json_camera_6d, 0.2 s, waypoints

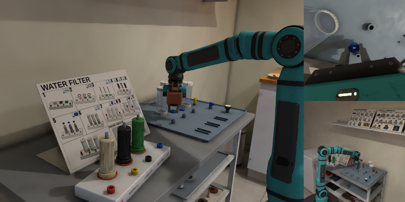R 106 44 1289, -4 96 28, 100 6 -7, 29. Camera 461, 4 -96 -28
{"arm": {"position": [0.106, 0.044, 1.289], "rotation": [0.085, -0.273, 0.958, 0.996, 0.061, -0.071], "gripper": 0.029}}

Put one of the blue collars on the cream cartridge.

{"arm": {"position": [0.107, 0.032, 1.286], "rotation": [0.085, -0.273, 0.958, 0.996, 0.061, -0.071], "gripper": 0.027}}
